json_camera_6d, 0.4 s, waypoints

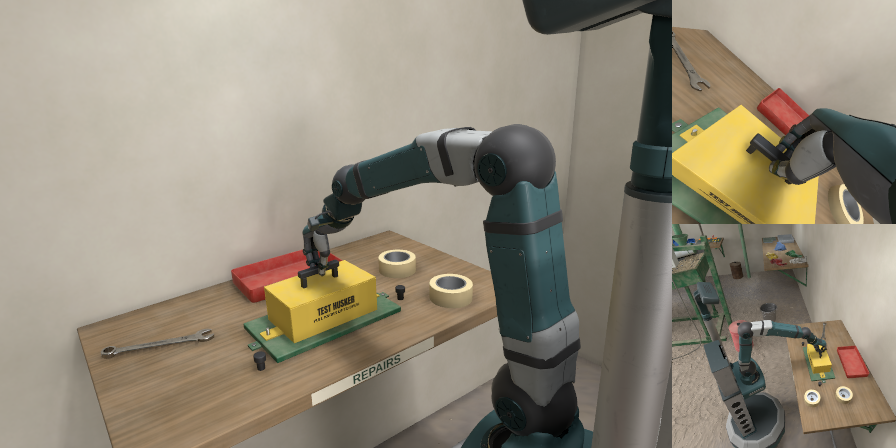R -38 96 1087, 3 95 32, -55 -25 80, 11, tips 15 35 124, 21 61 125, 3 61 126. Base. Camera 1434, -7 -94 -34
{"arm": {"position": [-0.038, 0.096, 1.087], "rotation": [-0.838, 0.194, -0.511, -0.546, -0.250, 0.800], "gripper": 0.011, "thumb": [0.015, 0.035, 0.124], "index": [0.021, 0.061, 0.125], "middle": [0.003, 0.061, 0.126]}, "base": [0.000, 0.000, 0.000]}

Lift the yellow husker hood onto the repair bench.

{"arm": {"position": [-0.040, 0.066, 1.076], "rotation": [-0.842, 0.189, -0.505, -0.538, -0.250, 0.805], "gripper": 0.000, "thumb": [0.017, 0.054, 0.117], "index": [0.020, 0.049, 0.121], "middle": [0.005, 0.052, 0.122]}, "base": [0.001, 0.000, 0.000]}
